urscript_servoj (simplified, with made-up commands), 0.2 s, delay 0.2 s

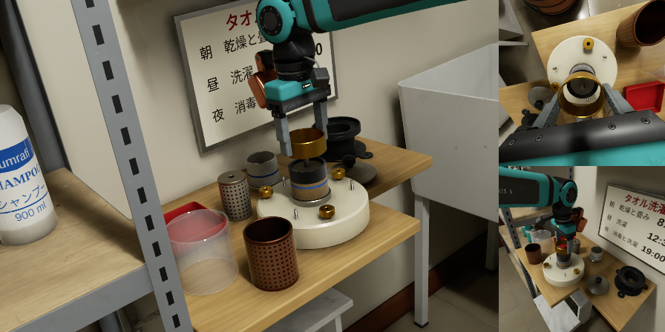R joints -6 5 96 0 79 10, 705 64 165, 0 0 -100, 7 100 0, 76. Camera 59 667 518, 74 -54 -40, -64 -75 -16
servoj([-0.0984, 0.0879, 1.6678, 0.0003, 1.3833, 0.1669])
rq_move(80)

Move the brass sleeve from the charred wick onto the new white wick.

servoj([-0.0753, 0.1649, 1.5624, -0.0003, 1.4133, -0.1234])
rq_move(105)
